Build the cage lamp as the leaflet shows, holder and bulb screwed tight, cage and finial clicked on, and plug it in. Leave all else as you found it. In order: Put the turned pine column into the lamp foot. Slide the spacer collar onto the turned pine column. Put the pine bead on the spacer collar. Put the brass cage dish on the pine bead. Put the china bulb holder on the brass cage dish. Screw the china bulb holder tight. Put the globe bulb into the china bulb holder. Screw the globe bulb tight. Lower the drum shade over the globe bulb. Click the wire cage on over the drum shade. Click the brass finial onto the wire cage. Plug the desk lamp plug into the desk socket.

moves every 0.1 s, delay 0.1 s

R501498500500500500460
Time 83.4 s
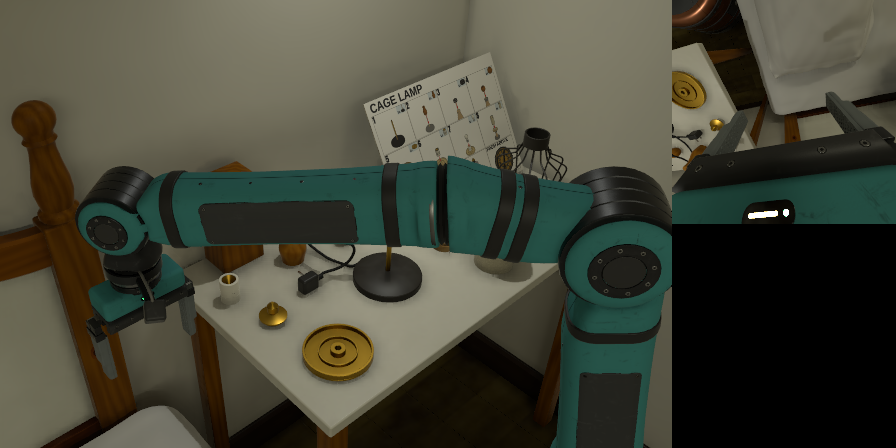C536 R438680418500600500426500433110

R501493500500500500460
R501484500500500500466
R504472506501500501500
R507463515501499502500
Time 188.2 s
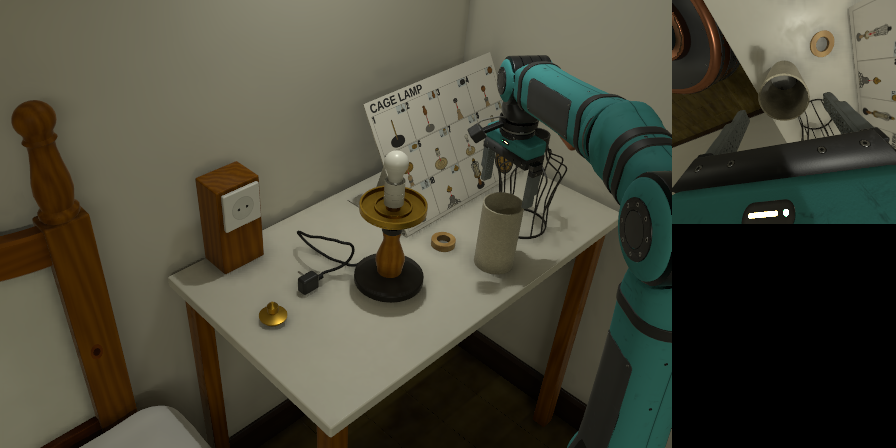C536 R583693535500600500448500585104

R500531499
R500529499
R500525498
R500516499
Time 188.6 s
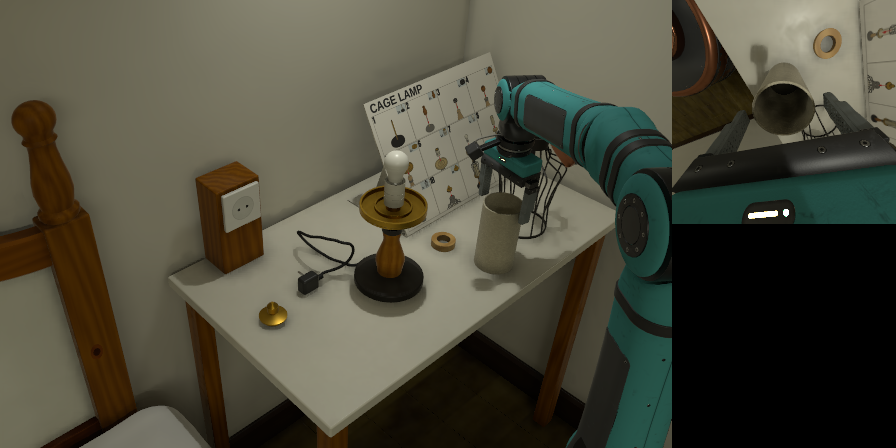C536 R583703535500600500448500585104

R500507498
hold
hold
R500498499500500500495
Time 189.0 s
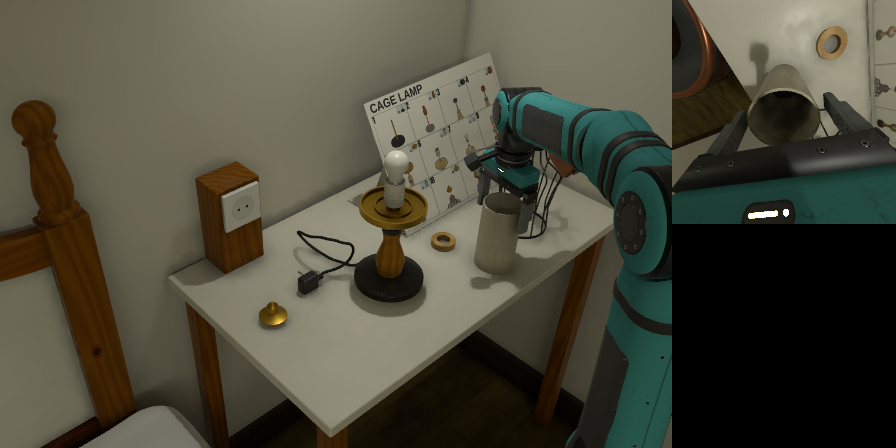C536 R583707535500600500448500585104

hold
R500499499500500500495
hold
R500499499501500500495
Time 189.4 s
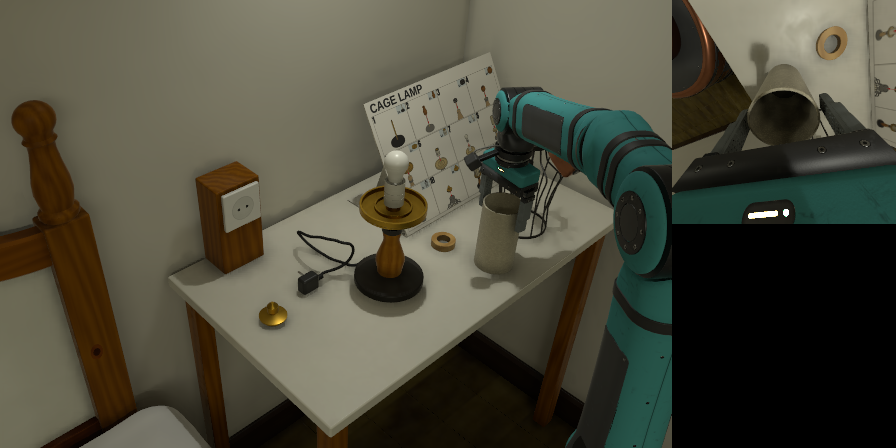C536 R583707535500600500448500585094

hold
R500498499500500500495
hold
R500499499500500500495
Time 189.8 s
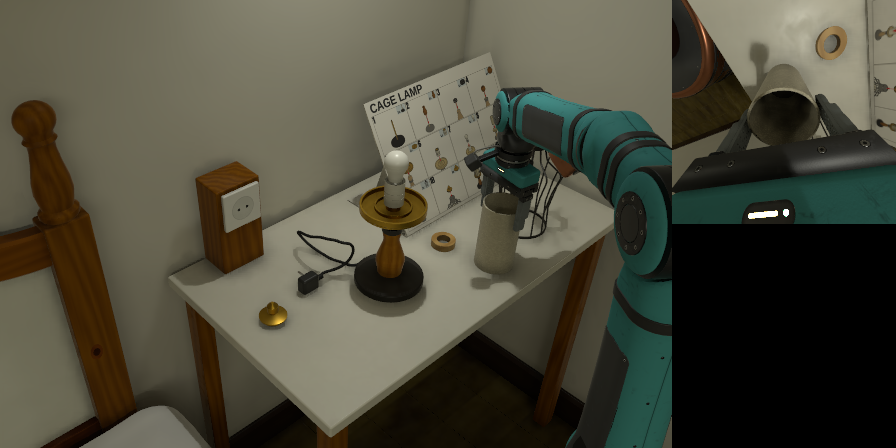C536 R583707535500600500448500585084

hold
R500499498500500500495
hold
R500497499
R500490499
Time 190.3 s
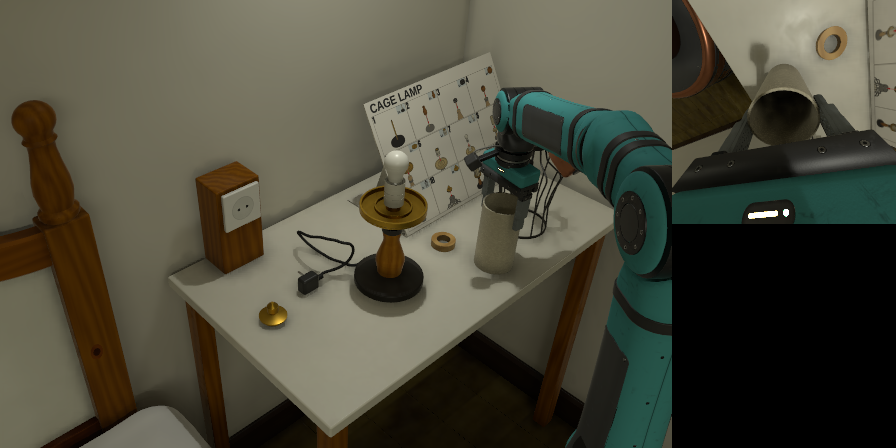C536 R583707535500600500448500585079

R500479499
R500463499
R500448498
R500437499
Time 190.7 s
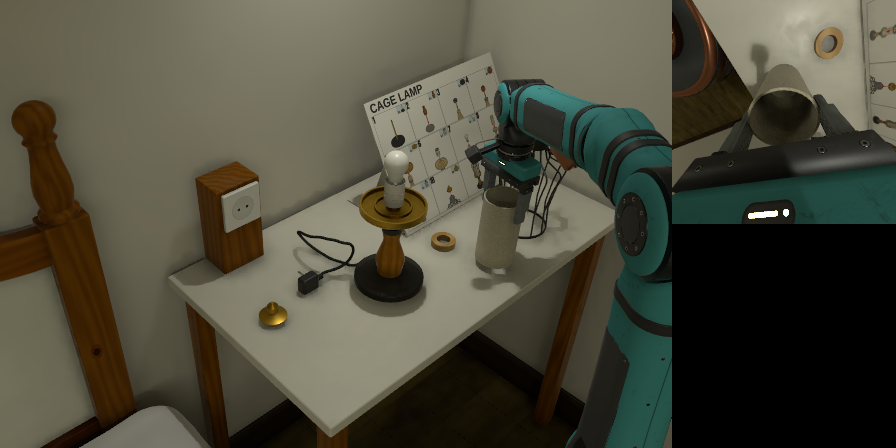C536 R583700535500600500448500585079

R500432499
R500431499
R499431499
R498431498500499500500
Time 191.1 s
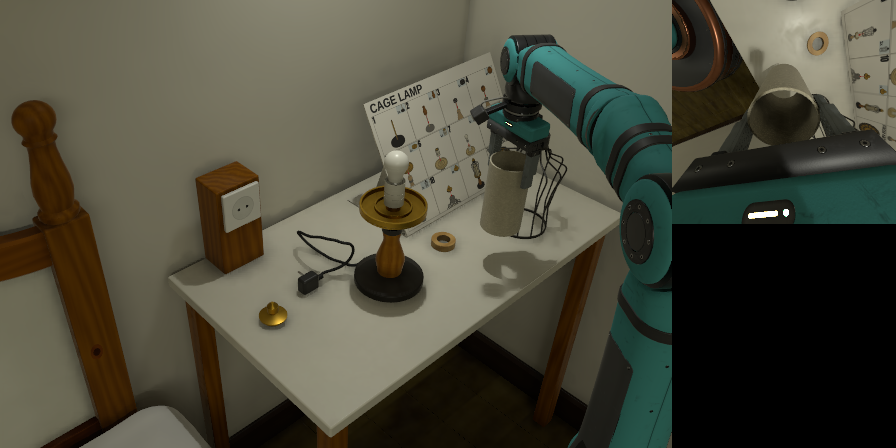C536 R583680535500600500448500585079

R496431498500498500500
R490432496500494500500
R482435495500490500500
R471441491500484500500
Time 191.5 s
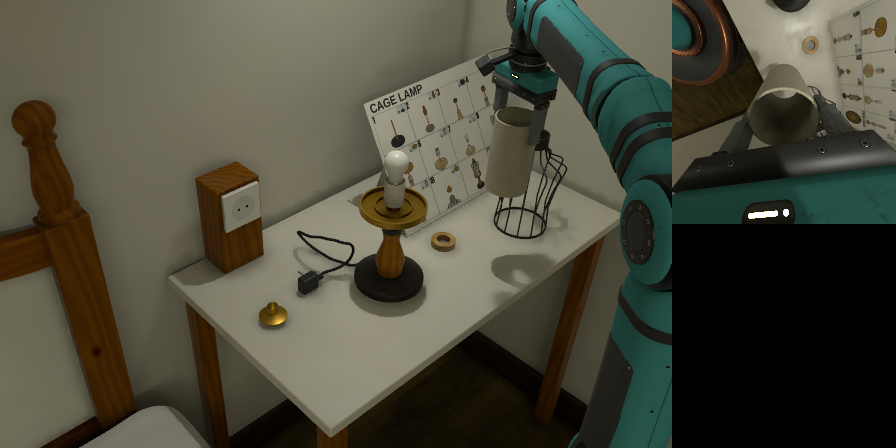C536 R582657535500600500446500584079

R460447489500479500500
R450457486500473500500
R443465485500470500500
R439474483500467501500
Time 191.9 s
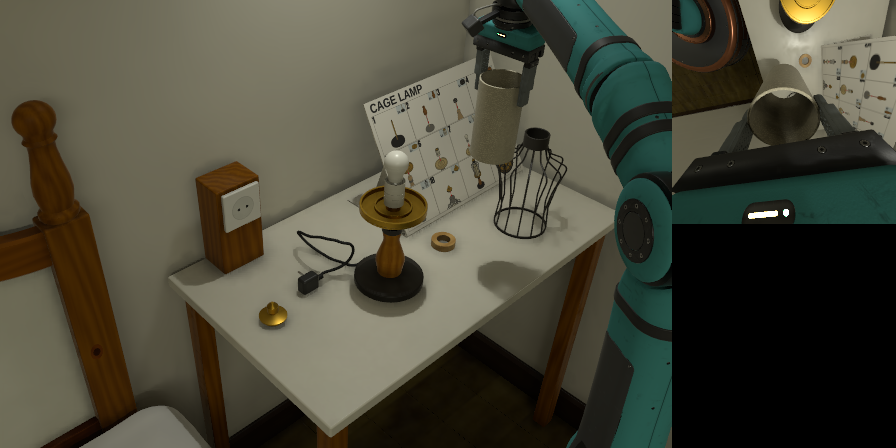C536 R568637531501600500425501566079

R436478482500466501500
R435481482500465501500
R435482482500465501500
R438485483499466501500
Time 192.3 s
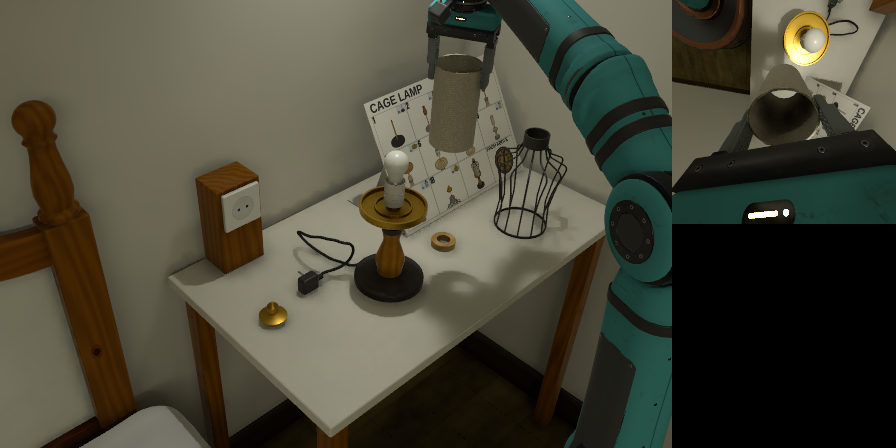C536 R549630527501600500407501537079

R444490485499470501500
R460501489500479501500
R477511493500488501500
R492512496
